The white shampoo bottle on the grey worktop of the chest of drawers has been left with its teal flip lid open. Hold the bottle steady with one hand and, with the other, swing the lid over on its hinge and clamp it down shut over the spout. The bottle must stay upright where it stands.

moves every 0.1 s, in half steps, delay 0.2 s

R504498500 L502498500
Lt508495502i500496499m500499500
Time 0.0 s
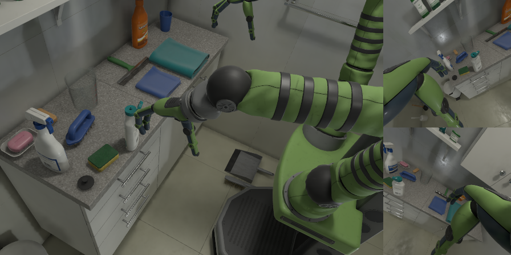C548 R550624475500600500411500546118t515472641i523610644m506610644e666577487 L501635360500600500589500454118t515527641i523390644m506390644e615579327

Lt539471504i501482494m500490500
L504498500t568432490i502470487m499465495
Lt563398465i503457473m499457490
Lt517387445m498457481
Lt480416454m499473482
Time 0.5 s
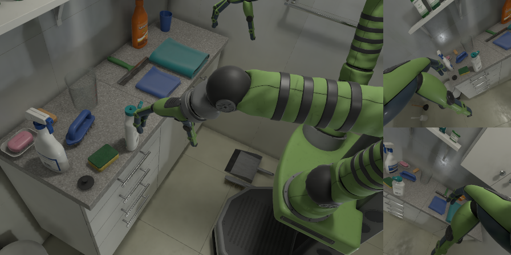C548 R550624475500600500411500546118t515472641i523610644m506610644e666577487 L501635360500600500589500454110t557499644i524372638m506375644e615579327

Lt476460478i501493493m499488489
Lt487490496i501499499m500499499
Lt494504508i502510510m500540523
Lt487513516i503524521m500610514
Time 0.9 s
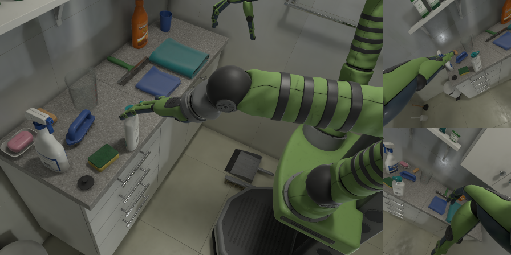C548 R550624475500600500411500546118t515472641i523610644m506610644e666577487 L501635360500600500589500454033t572384587i527340615m504331623e615579327

Lt476519518i503529522m501632457
Lt470515511i501526517m501589422
Lt478514505i500518510m501528435
Lt490513502i500510505
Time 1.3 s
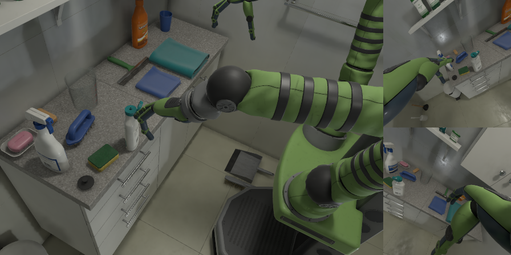C548 R550624475500600500411500546118t515472641i523610644m506610644e666577487 L501635360500600500589500454000t557394603i530361633m505443634e615579327

Lt498512498i502508504m500499493
Rt500501500 Lt498512495i501505502
R490508500496500502500t500506502i500494500m500494500 L504502506t498509498
R474522499490500506500t500511502i500488500m500488500 L505506516t498505500
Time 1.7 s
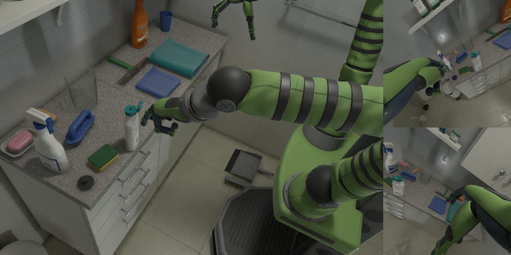C548 R550624475500600500411500546118t515472641i523610644m506610644e666577487 L501635360500600500589500454000t537398612i529377642m505471569e615579327

R450542500482500511500t500511504i500488500m500488500 L507514532
R428560499473500515500t500512501i500488500m500488500 L508520544t499501499i501501500
R414570499469500517500t500510500i500489500m500488500 L508524552
R408576497465500519500t500505498i500495500m500495500 L508528554500498500500
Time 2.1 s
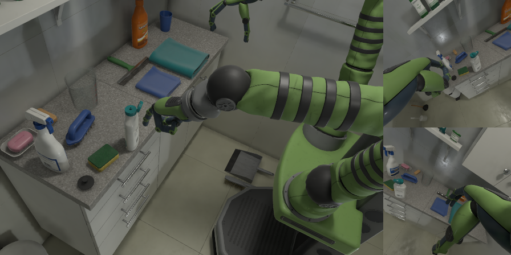C548 R546628474498600495411500546102t515482644i523599644m506600644e664577487 L501636363500600500589500454000t535409609i529380643m505470568e615579327

R408576495465500519500t500503499i500496500m500496500 L508528554
R410578495465502521500t500506505i500494500m500497500 L510528554
R410580493465502521500t500496500i500498500m500498500 L510526556
R410580491465502521500t500501497 L512526556
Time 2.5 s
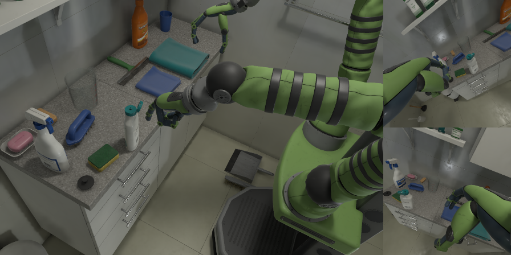C548 R529641472488596476411501546086t515489646i523590644m506590644e654579488 L502641372501600500589499455000t535409609i530381643m505470568e613579328

R410582491465500519500 L510526554500498502500
R410582489465500519500 L510526554
R410584487467500519500t500503499 L510526554
R411584483465502521500t500503500 L510528554
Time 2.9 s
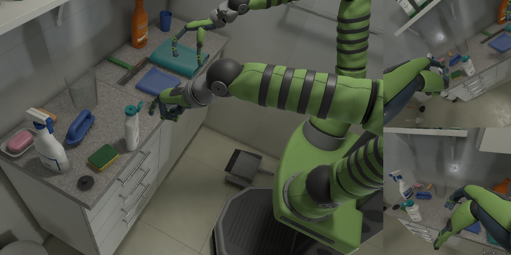C548 R512655469478587456411501546083t515489644i523588644m506588644e641584492 L504646382500600500589499455000t535409609i530381643m505470568e611578329

R413586479465502521500t500509503i500493500m500496500 L510528554
R415586477465502521500t500520505i499485499m500492499 L510526554502498500500
R419588471465500519500t500499499i500502500m500501500 L510528556
R421590467465500519500m500504500 L510526554
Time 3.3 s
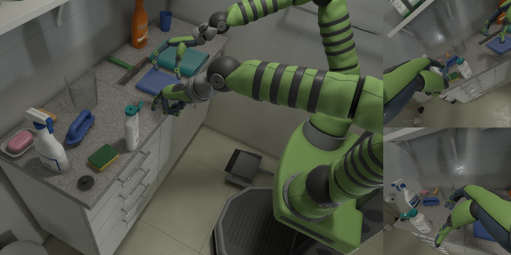C548 R495669466469574440411500546077t515495644i523586644m506587644e624595501 L505652391500600500590500456000t535409609i530381643m505470568e607578330

R431586461467500519500 L510526552
R442578458469502519500t500496499 L508522546
R458562458473502515500 L509518540
R473550461480502511500 L507514530
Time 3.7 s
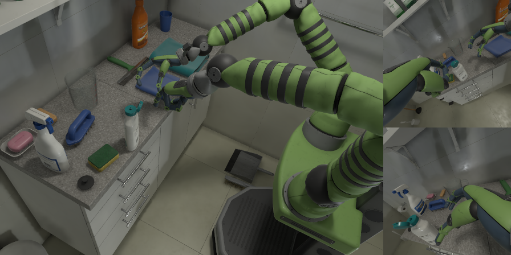C548 R481684459462557427411501546077t515495644i523588644m506588644e609617514 L506657401500600500590500457000t535409609i530381643m505470568e602579331

R487532472486500507500 L505508520
hold
hold
R502498498500500502500
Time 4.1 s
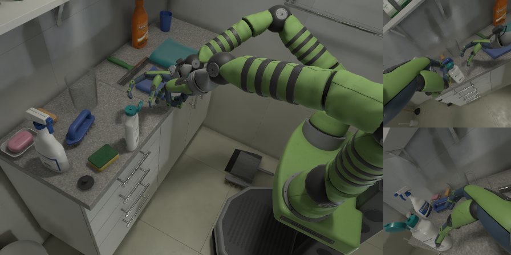C548 R474693452458544421412500547079t515494644i523588644m506588644e601633519 L507660407500600500590500456000t535409609i530381643m505470568e598579333

hold
hold
hold
hold
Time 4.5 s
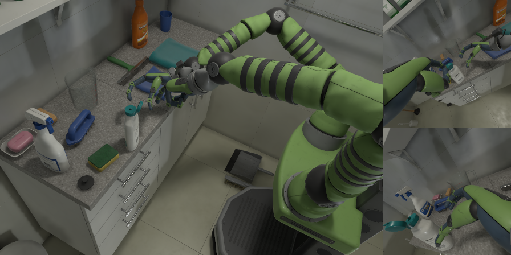C548 R474694452458542420412500547079t515494644i523588644m506588644e601635520 L507660408500600500590500456000t535409609i530381643m505470568e598579333

hold
R504496500 L504498500
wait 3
R499508478 L502512508
R496518456 L499526516
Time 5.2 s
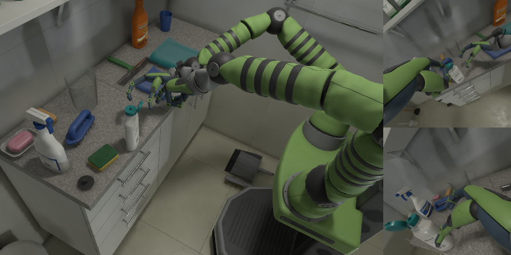C548 R474694452458542420412500547079t515494644i523588644m506588644e601635520 L507660408500600500590500456000t535409609i530381643m505470568e598579333

R490528434500502500500 L497542524500498500500
R489530430 L493546526
R489526428 L489546526
R490524434500502500500t500503501i500497500m500497500e466500443 L487540522
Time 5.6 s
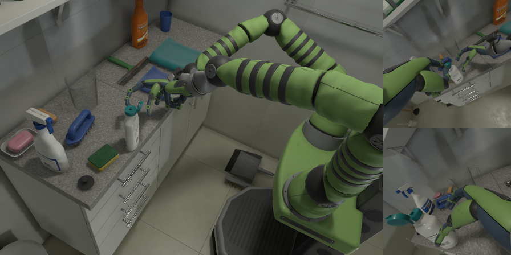C548 R473697444457542420412500547079t515494644i523588644m506588644e598636516 L506665410500600500590500457000t535409609i530381643m505470568e595580333

R492518446i500498500m500499500e472500451 L485530515
R495512460t500507502i500495500m500498500e479498461 L488520512
R499506478t500500499i500499500e489500478 L492510506500500502500
Rt500505501i500496500m500497500e494502490
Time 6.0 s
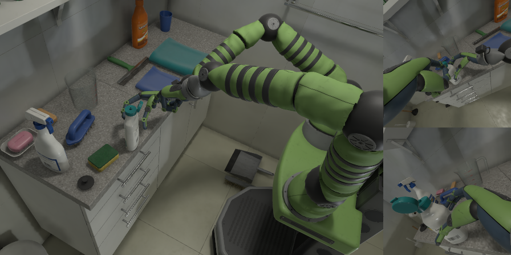C548 R471702433457542420412500548075t515496644i523586644m506587644e592636506 L503672414500600500590500457000t535409609i530381643m505470568e587582335

R502498498t500499499i500500499m500498500
Rt500502500i500497500m500498500
Rt500504500i500495500m500495500
Rt500505501 L502498500
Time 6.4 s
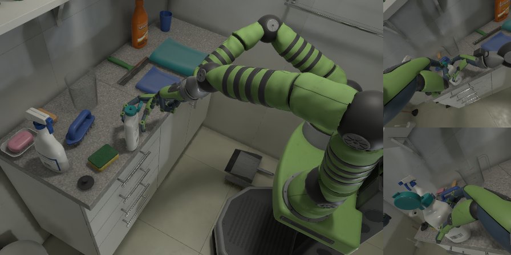C548 R470702431456542421412500548070t515499645i523583643m506584644e590635504 L502673414499600500590500457000t535409609i530381643m505470568e585582336

Rt500505501i500495500m500495500
Rt500505501i500495500m500495500
Ri500495500m500495500
Rt500504500i500495500m500495500
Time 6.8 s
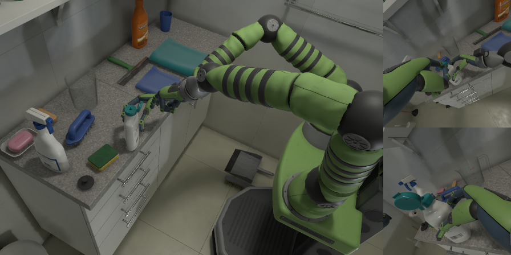C548 R470702431456542421412500548058t515505646i523577644m506579644e590635504 L502673414499600500590501457000t535409609i530381643m505470568e585582336

Rt500504500i500495500m500499500
Rt500502501i500498500
Rt500507501i499495499m500497499
Rt500513502i499492498m500495499
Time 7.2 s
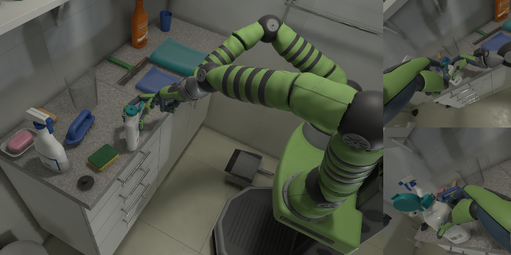C548 R470702431456542421412500548051t515508646i523573644m506576644e590635504 L502673414499600500590501457000t535409609i530381643m505470568e585582336

Ri499491497m500495498
Rt501513501i499489497m500493498
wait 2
L484498505
L466496509498502498500
L452494512
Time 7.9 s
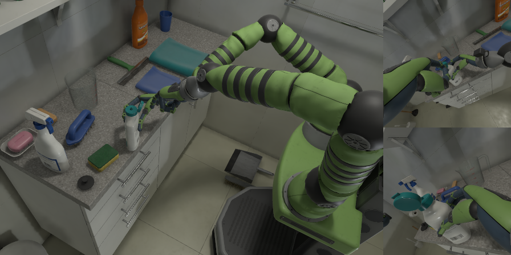C548 R470702431456542421412500548047t515512647i523573644m506575644e590635504 L502673414499600500590501457000t535409609i530381643m505470568e585582336

L452490510
L456490508
L458492506
L460500507
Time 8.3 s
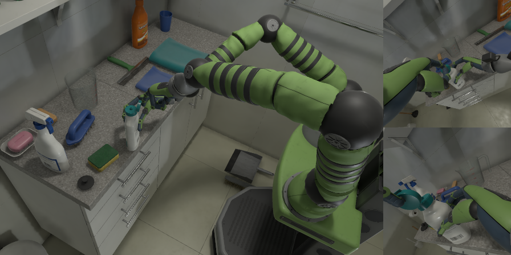C548 R470702431456542421412500548046t515512647i523573644m506575644e590635504 L494672416501600499590499456000t535409609i530381643m505470568e579585337

L464504507
L470512507
L478516505
L486518503
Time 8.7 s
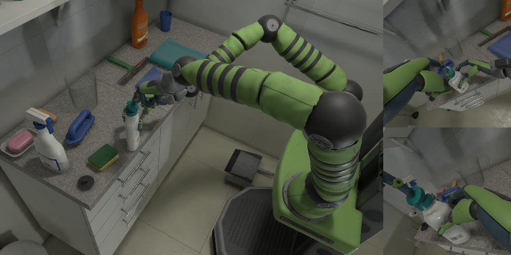C548 R470702431456542421412500548046t515512647i523573644m506575644e590635504 L486673417501600499590499456000t535409609i530381643m505470568e573587339

L494518502
L500516502
L502514500
hold
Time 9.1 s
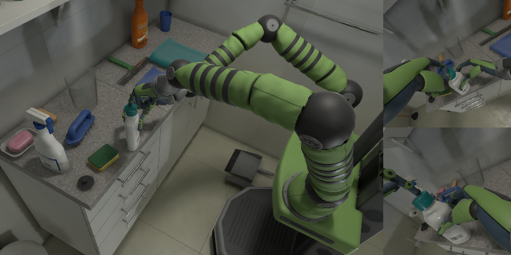C548 R470702431456542421412500548046t515512647i523573644m506575644e590635504 L483676418501600499590499456000t535409609i530381643m505470568e569589340

L502506500500500500500
Li500502501
hold
hold
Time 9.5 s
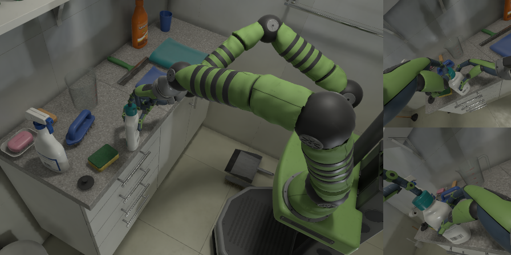C548 R470702431456542421412500548046t515512647i523573644m506575644e590635504 L483677418499600500590501456000t535409609i530380643m505470568e569589340

Rt501508500i499492498m500495499 L506492498
Rt500503501i500497500m500498500 L510480494
Rt500500501i500501500m500501500 L514462491
Rt500499500i500501500m500501500 L519448487
Ri500502500m500502500 L525440483
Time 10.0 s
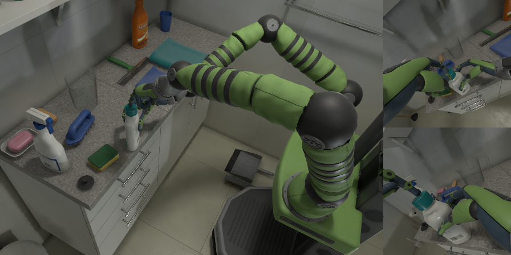C548 R470702431456542421412500548048t515511647i523573644m506575644e590635504 L484675417500600500590500456000t535409609i530382644m505470568e570589340

R502498502t500498500i500502500m500503500 L529440477i500499500
R503496514t500493499i500506500m500506500 L533446473
R507492530t500485497i500511500m500510500 L533452469
R512484554t500481496i500515500m500514500 L535456465
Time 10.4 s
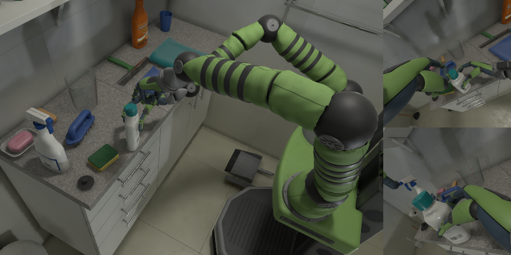C548 R470702431457542420412500548053t515509647i523576644m506578644e590635504 L488665414500600500590500456000t535409609i530381644m505470568e576586338

R515478571t500483499i500514500m500514500 L537458463
R517468587t500490500m500508500 L542462460
R517460593 L542466458
R519454595 L538472459
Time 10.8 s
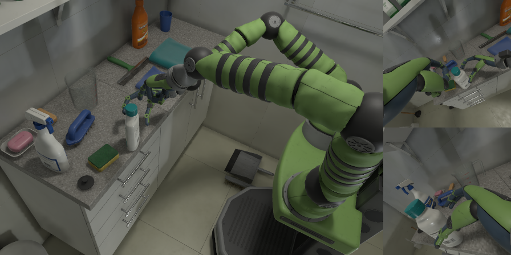C548 R472700440456542421412500548089t515489645i523593644m506594644e594635510 L494658408500600500590500456000t535409609i530381644m505470568e586582335

R517448591 L533476463
R515450577 L527482471
R512454560 L523488477
R509470536 L515492487
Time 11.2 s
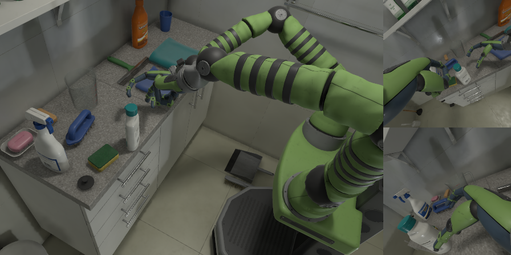C548 R474692457456542421412500548094t515486645i523595644m506595644e602634521 L500653401500600500590500456000t535409609i530381644m505470568e597580332

hold
hold
hold
hold
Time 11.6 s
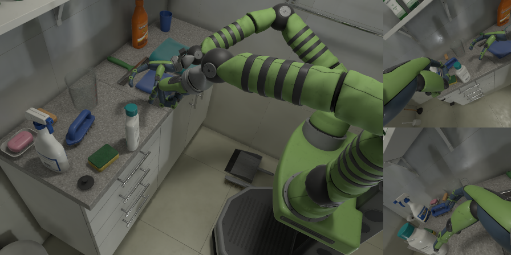C548 R476687463456542421412500548094t515486645i523595644m506595644e607633525 L502652399500600500590500456000t535409609i530381644m505470568e601579332

hold
hold
hold
hold
